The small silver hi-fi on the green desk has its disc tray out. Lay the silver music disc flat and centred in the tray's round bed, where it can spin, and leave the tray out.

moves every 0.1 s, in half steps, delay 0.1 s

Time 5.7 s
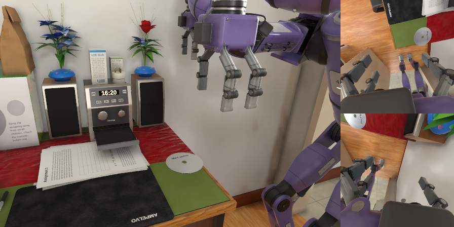C521 R522534492500600500463500593128e549509422 L526538372500600500462500593128e596489326

hold
L500502500
L500508502500506500500
L498518502498514502500
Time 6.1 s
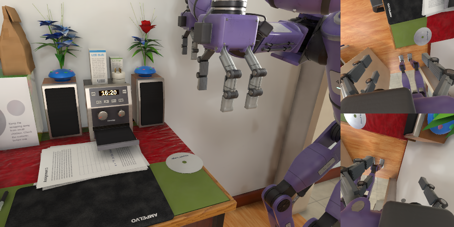C521 R522534492500600500463500593128e549509422 L526538372500600500463500593128e596490326

L496530504498522502500e496528496
L496542504496532504500e492546494
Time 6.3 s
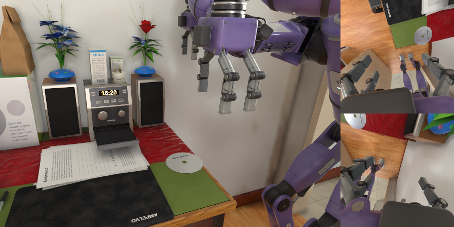C521 R522534492500600500463500593128e549509422 L526541372499600499469500595128e596492326

Re500500500 L496556506496540504500e496554494
L496562508496546506500e496560494
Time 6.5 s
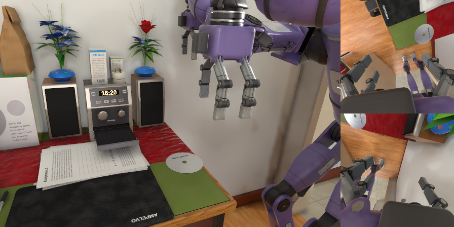C521 R522534492500600500463500593128e549509422 L526546373497600498482501598128e595498325

L496566508494552508500e502566492
L500572510494556510500e502578494
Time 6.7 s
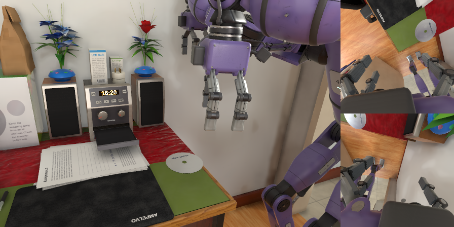C521 R522534492500600500463500593128e549509422 L525553374494600497501503600128e595505325

L500574512494560510500e508586494
L502574512494562512500e516592494
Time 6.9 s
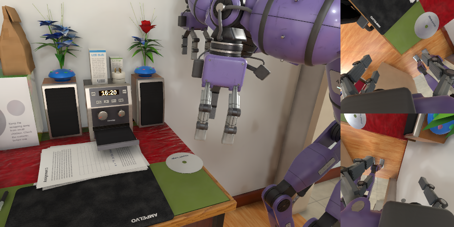C521 R522534492500600500463500593128e549509422 L525561375490599497523505597128e596515324

L502568512492562516500e522590495
L504566510490562516500e530592495
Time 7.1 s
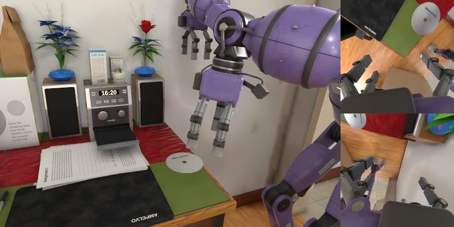C521 R522534492500600500463500593128e549509422 L525569376485599497545509589128e598525323

L506562508488560518500e536596499
L508556504488556518500e544596501
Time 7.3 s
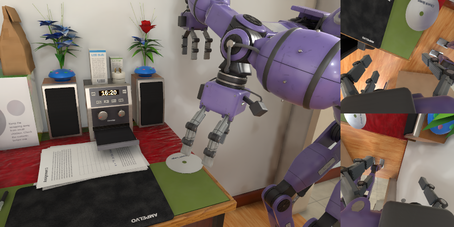C521 R522534492500600500463500593128e549509422 L525574377479598498560514579128e600530323

L512548498486550518500e550590503
L512538492484546518500e552582503
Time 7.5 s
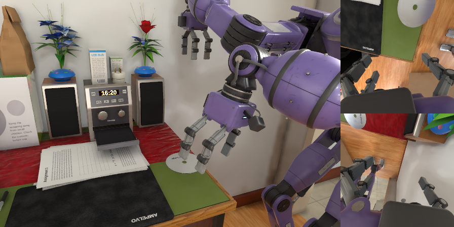C521 R522534492500600500463500593128e549509422 L527581377470596499577524559128e607545323

L514532488482542518500e554574505
L516528484482536516500e554568507
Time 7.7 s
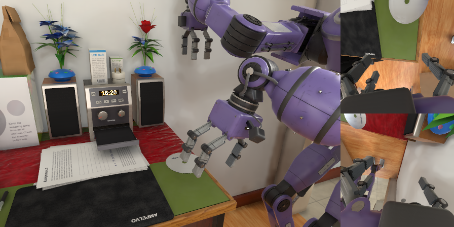C521 R522534492500600500463500593128e549509422 L528585376463593499584533544128e613553324

L516522482482530516500e552558509
L516518482482524512500e548550509
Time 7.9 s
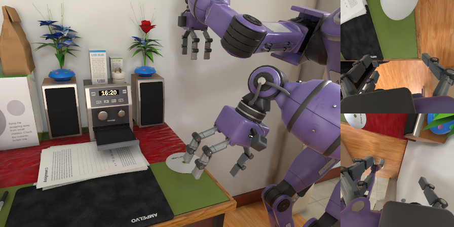C521 R522534492500600500463500593128e549509422 L530588374458591498586541530128e619560324

L514512482484518510500e540538509
L512510484486514508500e532530507
